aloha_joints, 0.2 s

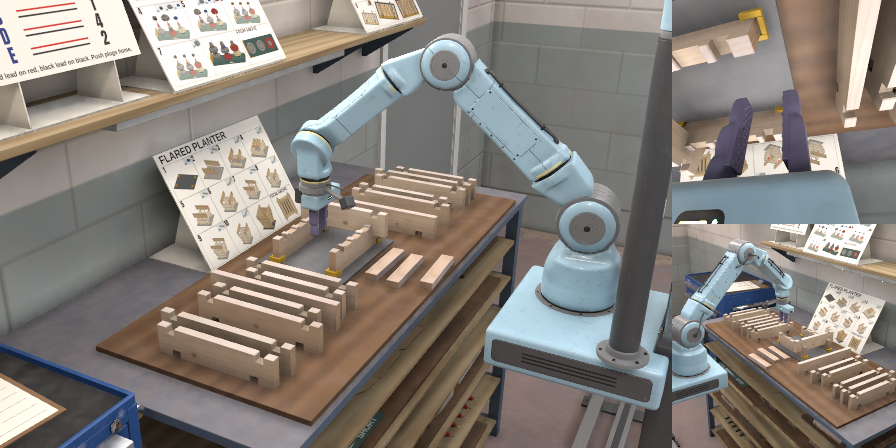R joints -10 40 4 91 -19 57 -1, 608 119 137, 0 0 -100, -1 100 0, 27. Torso joints 579. Base. Camera -176 1446 795, 45 -81 -39, -88 -48 0
[-0.168, 0.706, 0.070, 1.587, -0.325, 0.995, -0.012, 0.38, 0.579, 0.000, 0.000, 0.000]

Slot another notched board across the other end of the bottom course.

[-0.259, 0.734, 0.072, 1.590, -0.318, 0.959, 0.094, 0.38, 0.579, 0.000, 0.000, 0.000]
